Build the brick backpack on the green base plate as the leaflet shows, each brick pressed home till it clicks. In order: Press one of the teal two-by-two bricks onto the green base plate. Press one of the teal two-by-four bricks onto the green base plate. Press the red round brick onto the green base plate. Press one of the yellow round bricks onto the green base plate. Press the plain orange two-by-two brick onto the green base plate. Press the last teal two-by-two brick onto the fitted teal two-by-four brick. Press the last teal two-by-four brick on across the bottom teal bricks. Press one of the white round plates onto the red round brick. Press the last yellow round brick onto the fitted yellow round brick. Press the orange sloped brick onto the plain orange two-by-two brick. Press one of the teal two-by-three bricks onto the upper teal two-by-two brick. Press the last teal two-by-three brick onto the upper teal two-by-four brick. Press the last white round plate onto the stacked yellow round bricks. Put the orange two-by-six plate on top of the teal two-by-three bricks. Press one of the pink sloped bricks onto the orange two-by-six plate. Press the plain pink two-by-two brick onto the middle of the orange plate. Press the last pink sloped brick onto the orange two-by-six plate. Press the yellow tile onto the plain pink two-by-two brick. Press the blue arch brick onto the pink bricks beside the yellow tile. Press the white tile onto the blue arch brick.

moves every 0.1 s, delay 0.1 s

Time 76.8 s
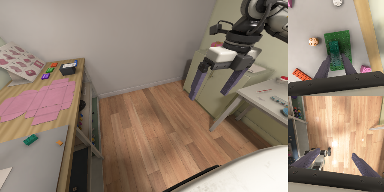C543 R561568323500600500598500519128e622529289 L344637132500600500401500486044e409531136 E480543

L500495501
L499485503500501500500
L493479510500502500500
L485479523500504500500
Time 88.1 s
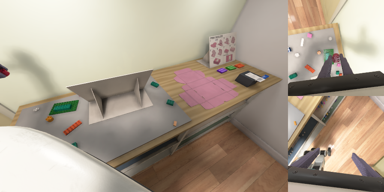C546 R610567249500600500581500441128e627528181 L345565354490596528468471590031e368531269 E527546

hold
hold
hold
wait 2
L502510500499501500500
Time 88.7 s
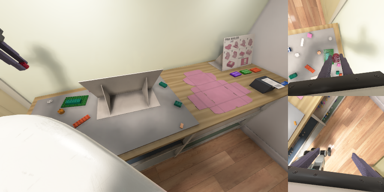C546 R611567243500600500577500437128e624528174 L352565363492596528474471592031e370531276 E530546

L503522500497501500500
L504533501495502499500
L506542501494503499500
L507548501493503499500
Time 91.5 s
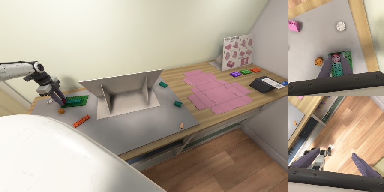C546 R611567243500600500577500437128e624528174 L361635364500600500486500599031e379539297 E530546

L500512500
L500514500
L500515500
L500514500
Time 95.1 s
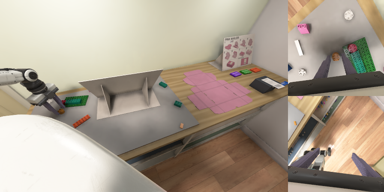C546 R611567242500600500577500437128e624528174 L365636347500600500514500599044e372533281 E530546

hold
hold
L500500500500500500460
L500500500500500500460
L500500500500500500460
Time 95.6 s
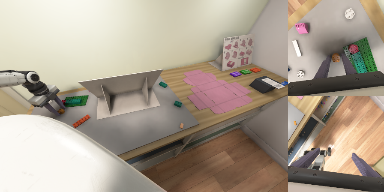C546 R611567242500600500577500437128e624528174 L365637347500600500514500599044e372533282 E530546

hold
L500500500500500500490
L500500500500500500490
L500500500500500500490
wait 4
L500489500
L502477502
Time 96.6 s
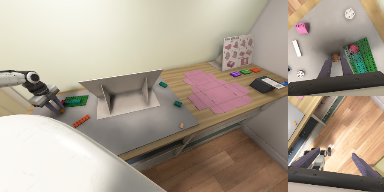C546 R611567243500600500577500437128e624528174 L365637347500600500514500599031e372533282 E530546

L512470509500497500500
L522471518500493500500
L533483526500490500500
L540496532500488499500
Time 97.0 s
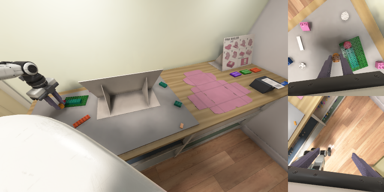C546 R611567243500600500577500437128e624528174 L370626351499600500509500600031e372532281 E530546

L541502533500488499500
L538503531500488500500
L528506523501491500500
L517509514501495500500
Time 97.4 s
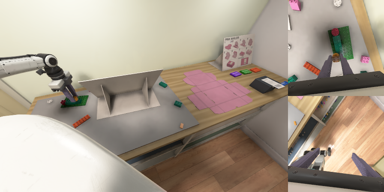C546 R611567242500600500577500437128e624528174 L388625365500600500491500600031e377536293 E530546

L508507506500497500500
L503504502500499500500
hold
L500500500
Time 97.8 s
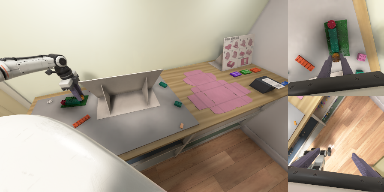C546 R611567243500600500577500437128e624528174 L393628369500600500485500599031e380538298 E530546

hold
hold
L500507500
L500514500
L500514500
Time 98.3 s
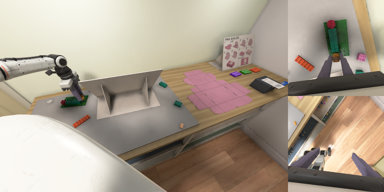C546 R611567243500600500577500437128e624528174 L393629369500600500486500599031e380538298 E530546

L500510500
L499507499
L499505500
L500503500
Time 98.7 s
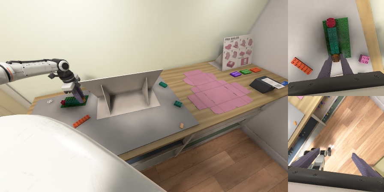C546 R611567243500600500577500437128e624528174 L392634369500600500486500599031e381539299 E530546

L500503500
L500505500
L500509500
L500513500
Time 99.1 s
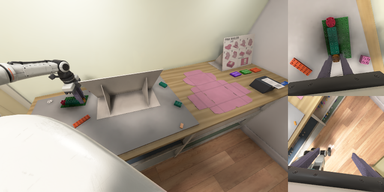C546 R611567243500600500577500437128e624528174 L392635369500600501486499599031e381540300 E530546

L500514500
L500514500
hold
L500510500
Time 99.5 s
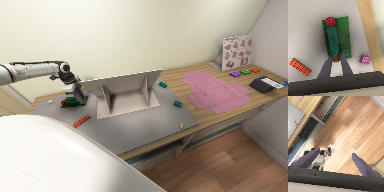C546 R610568243500600500577500437128e623528175 L392636370500600501486499599031e381540301 E530546

L500505500
L500503500
L500501500
hold
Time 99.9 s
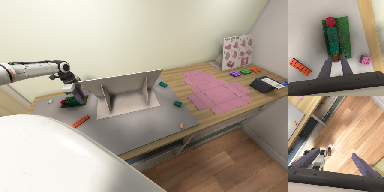C546 R611567243500600500577500437128e624528174 L392636369500600500486500599031e381540300 E530546

hold
L500501500500501500513
L500500500
L500500500500500500500
hold
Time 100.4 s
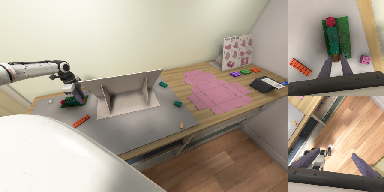C546 R611567243500600500577500437128e624528174 L392636369500600500487500599031e381540300 E530546

hold
hold
L500495499
L500485497500499500500
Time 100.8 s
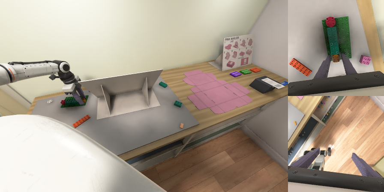C546 R611567243500600500577500437128e624528174 L392636369500600500486500599044e381540300 E530546

L498479486500497500500
L497479471500494500500
L496483458500492500500e480485462
L495490451499491500500e482487458
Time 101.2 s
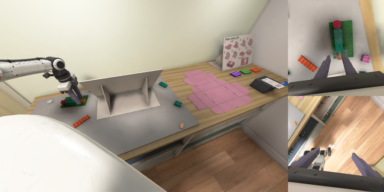C546 R611567242500600500577500437128e624528174 L392628362500600501481499598044e377535292 E530546

L496495450499490499500e485486456
L496497451499490499500e489485458
L496497457499491499500e493487464
L497497468499494500500e496491473
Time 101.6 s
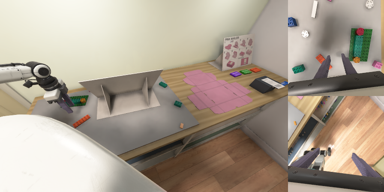C546 R611567242500600500577500437128e624528174 L390625341500600501467499594044e370529273 E530546

L498498481499496500500
L499500492
hold
hold
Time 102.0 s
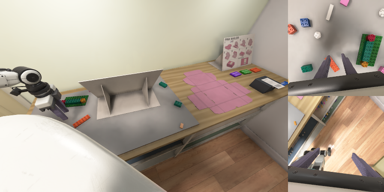C546 R611567243500600500577500437128e624528174 L389624331500600500461500592044e369526265 E530546

hold
B500500505
B500500519
B500500537
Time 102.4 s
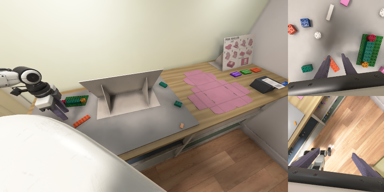C546 R611567243500600500577500437128e624528174 L389624331500600500461500592044e369526265 E530546

R499500501 L499500499 B500500549
B500500550
B500500540
B500500522
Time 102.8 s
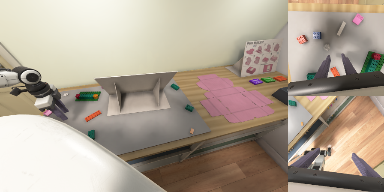C546 R611567243500600500577500437128e624528174 L389624331500600500461500592044e369526265 E530546

L501500501
R501500499
hold
hold
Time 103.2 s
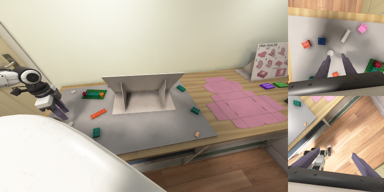C546 R611567243500600500577500437128e624528174 L389624331500600500461500592044e369526265 E530546

hold
L499501491500498500500
L498502480500496500500
L497502468500494500500
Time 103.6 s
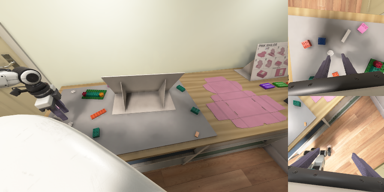C546 R611567242500600500577500437128e624528174 L389624330500600500460500592044e369526264 E530546

L496503460500492500500
L496504455500491500500e503490461
L496504453500491500500
L496505455500491499500
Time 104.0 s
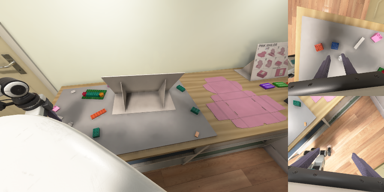C546 R611567242500600500577500437128e624528174 L387625313499600500450500586044e369521250 E530546

L496506459499492499500
L497508471499494500500
L498510483e503494495
L499507492500498500500e502493505
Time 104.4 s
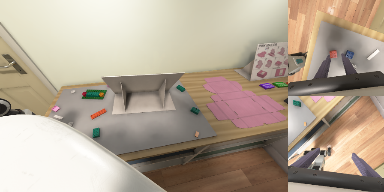C546 R611567243500600500577500437128e624528174 L386628296500600500440500580044e373516237 E530546

L500503497e501492506
hold
hold
hold
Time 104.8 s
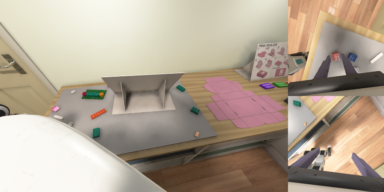C546 R611567243500600500577500437128e624528174 L385630294500600500438500579044e373514238 E530546

L502508501
L505516502500501500500
L504517502
L501514501
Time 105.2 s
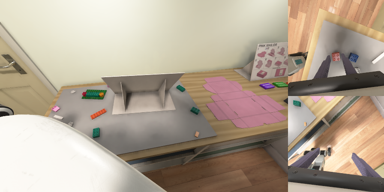C546 R611567242500600500577500437128e624528174 L386634294500600500439500579044e372515240 E530546

L500508500
hold
hold
L500499500499500500460
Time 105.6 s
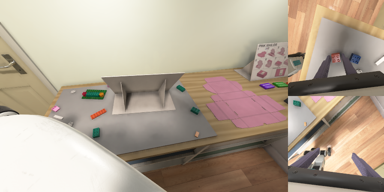C546 R611567242500600500577500437128e624528174 L387637294500600500439500579044e371517243 E530546

L500500500499500500460
L500500500500500500460
hold
L500500500500500500467
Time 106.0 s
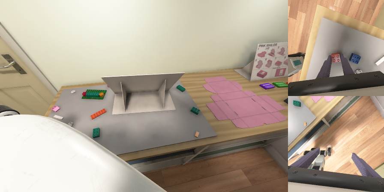C546 R611567242500600500577500437128e624528174 L387637294500600500439500579031e371517243 E530546

hold
hold
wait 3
L500489500
L498477501500499500500e505490484
